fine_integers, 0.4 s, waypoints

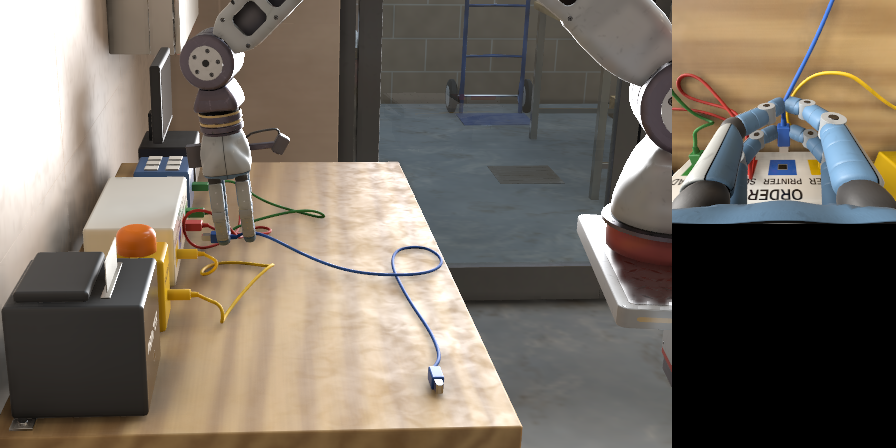R 883 -37 47, -11 -1 -99, -17 99 1, 0, tips 18 -4 146, 18 6 147, -18 12 145, -18 -13 145. Base. Camera 635 1332 536, 7 -94 -32, -100 -8 1
88348,-3679,4693,2572,-30197,55,0,1783,-406,14618,1842,621,14694,-1842,1156,14495,-1842,-1317,14483,0,0,0

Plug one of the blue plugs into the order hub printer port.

89145,-3588,4318,2590,-30250,96,0,1841,3330,11694,1842,-4365,10036,-1842,-3543,10795,-1842,3352,10891,30,2,0
